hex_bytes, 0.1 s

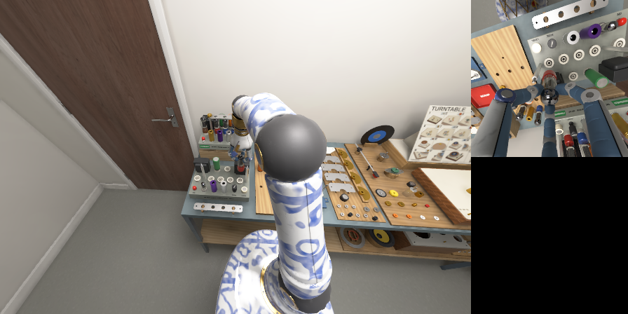R 26 521 466, 1 100 1, -66 0 75, 21, tips 0 -19 145, 17 10 146, -15 9 146. Base. Head 3 48. Camera 1612, 0 74 67, 100 0 0

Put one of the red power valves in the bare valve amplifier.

8157EB884800800800F37800800800800800800800800800800800800800800
